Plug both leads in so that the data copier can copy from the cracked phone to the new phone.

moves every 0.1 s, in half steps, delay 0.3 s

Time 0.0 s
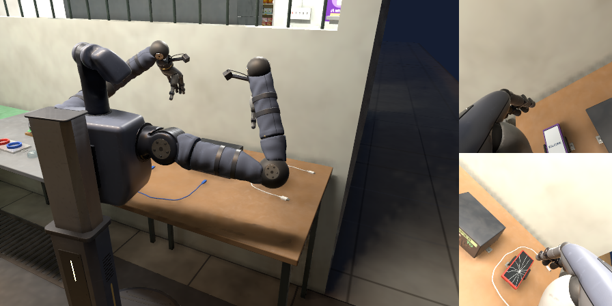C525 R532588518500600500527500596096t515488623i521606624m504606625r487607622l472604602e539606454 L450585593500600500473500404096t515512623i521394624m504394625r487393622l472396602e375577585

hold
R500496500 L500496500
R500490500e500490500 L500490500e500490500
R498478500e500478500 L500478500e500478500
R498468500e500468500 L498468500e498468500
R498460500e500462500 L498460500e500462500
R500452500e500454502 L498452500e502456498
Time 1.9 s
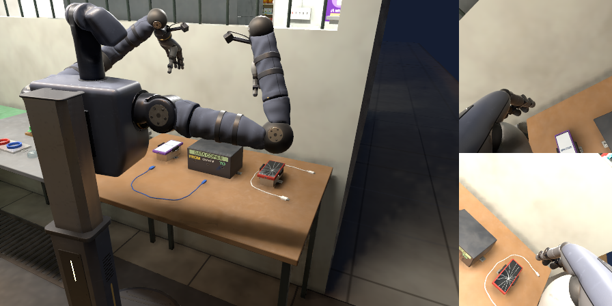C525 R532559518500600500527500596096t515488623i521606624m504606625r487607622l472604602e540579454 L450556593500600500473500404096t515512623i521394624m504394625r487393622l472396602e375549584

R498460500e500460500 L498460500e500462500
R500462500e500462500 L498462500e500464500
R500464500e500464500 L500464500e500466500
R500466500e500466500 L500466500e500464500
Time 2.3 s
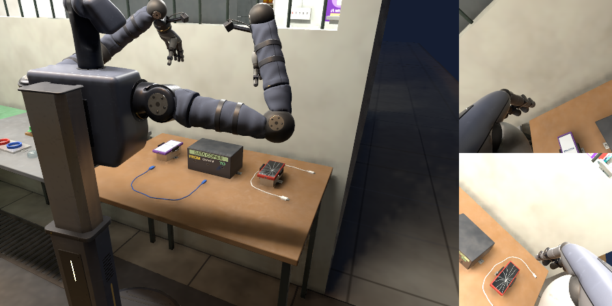C525 R532551518500600500527500596096t515488623i521606624m504606625r487607622l472604602e540571454 L450548593500600500473500404096t515512623i521394624m504394625r487393622l472396602e375541584

R500464500e500464500 L500464500e500464500
R498466500e500466500 L500466500e500466502
R498464500e500464500 L498464500e500462502
R500466500e498466498 L498466500e498462502
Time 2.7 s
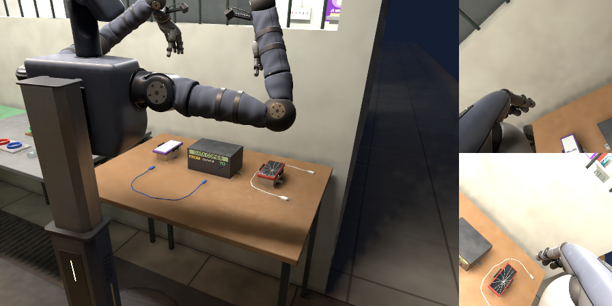C525 R532543518500600500527500596096t515488623i521606624m504606625r487607622l472604602e540563454 L450540593500600500473500404096t515512623i521394624m504394625r487393622l472396602e375533584

R500472500e498472498 L500474500e498470502
R500484500 L500484500e496484502
R500494500
hold
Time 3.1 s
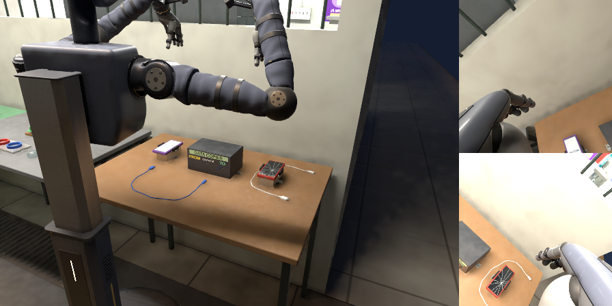C525 R532536518500600500527500596096t515488623i521606624m504606625r487607622l472604602e539555454 L450532593500600500472500404096t515512623i521394624m504394625r487393622l472396602e375525585

hold
hold
hold
B495500495
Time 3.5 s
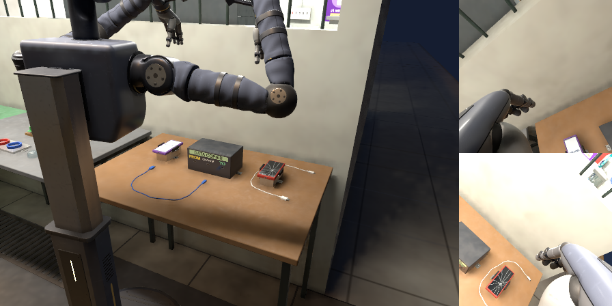C525 R532535518500600500527500596096t515488623i521606624m504606625r487607622l472604602e539553454 L450531593500600500473500404096t515512623i521394624m504394625r487393622l472396602e375523585

B484500482
L500498494 B470501466
R498496482 L500494482 B458502451
R498496474 B448503441
B442503435
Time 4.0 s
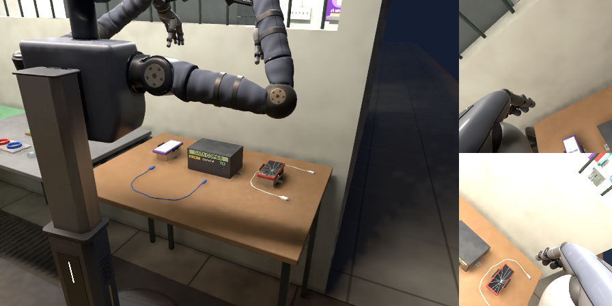C525 R532535514500600499529501596096t515488623i521606624m504606625r487607622l472604602e538553448 L452532591500600499471499404096t515512623i521394624m504394625r487393622l472396602e376523582

B440504434
L494500506 B443503436
B449503444
B457502453
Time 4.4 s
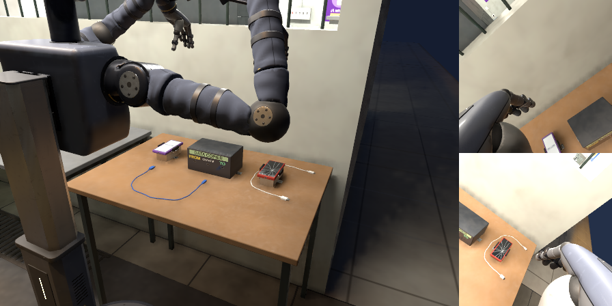C525 R530535468500600500545500589096t515488623i521606624m504606625r487607622l472604602e524553405 L464531558500600500455500411096t515512623i521394624m504394625r487393622l472396602e387523565

B469501466
L502502506 B483501482
R504502514 B495500492
L504506518 B500500490
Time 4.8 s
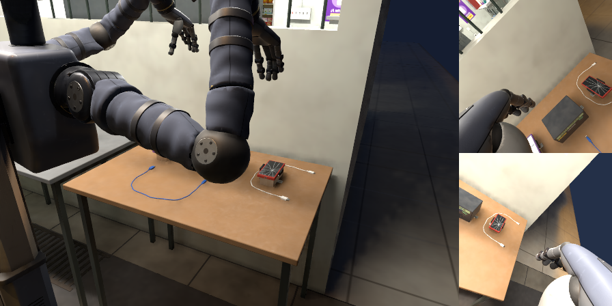C525 R518534428500600501559500581096t515488623i521606624m504606625r487607622l472604602e501553364 L468531528500600500441500419096t515512623i521394624m504394625r487393622l472396602e396523545

B501500477
L502500500 B501500463
R498498486 B501500452
R498498484 B500500443
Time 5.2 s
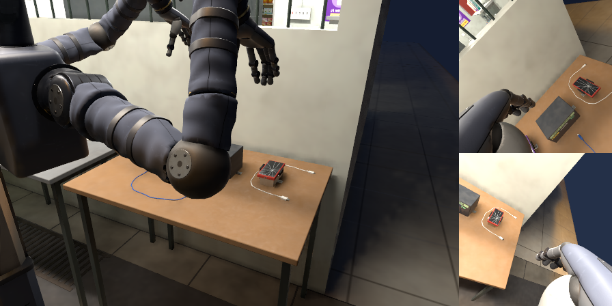C525 R514534417500600500564500577096t515488623i521606624m504606625r487607622l472604602e496553355 L469531519500600500436500423096t515512623i521394624m504394625r487393622l472396602e397523541

L500498494 B499500436
R500500502 B500500430
B500500426
L500500502 B500500424
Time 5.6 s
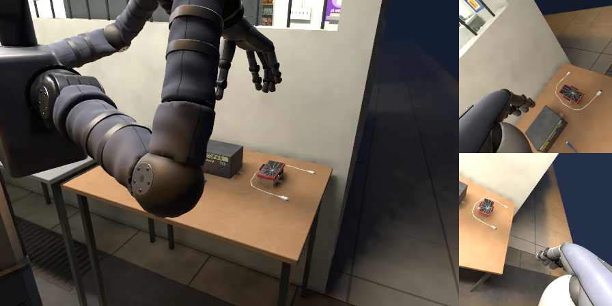C525 R511534398500600500574500568096t515488623i521606624m504606625r487607622l472604602e484553340 L481531505500600500426500432096t515512623i521394624m504394625r487393622l472396602e412523537

B500500424
L498498494 B500500425
B500501429
B500501435
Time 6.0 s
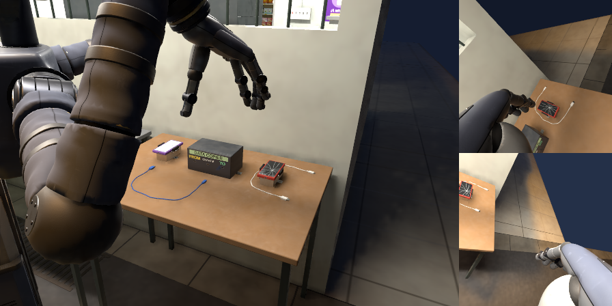C525 R501534370500600500587500550096t515488623i521606624m504606625r487607622l472604602e462553319 L495531481500600500413500450096t515512623i521394624m504394625r487393622l472396602e435523527

L498500506 B500501443
B500501452
B500501463
L500500502 B500501474
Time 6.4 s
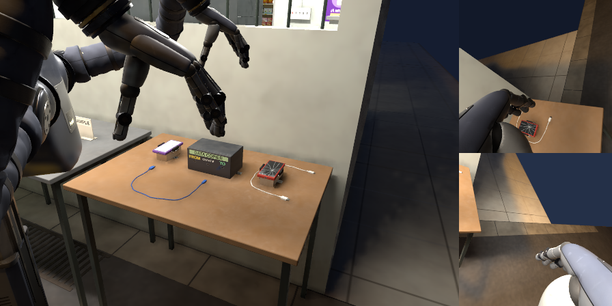C525 R485535344500600500595500530096t515488623i521606624m504606625r487607622l472604602e436553303 L503531454500600500405500470096t515512623i521394624m504394625r487393622l472396602e455523512

R502500504 L500500504 B501501486
L500500506
hold
hold
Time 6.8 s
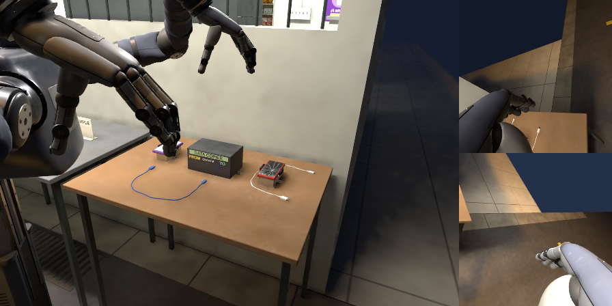C525 R473534332500600500598500518096t515488623i521606624m504606625r487607622l472604602e420553297 L505531439500600500402500482096t515512623i521394624m504394625r487393622l472396602e464523503

hold
hold
hold
hold
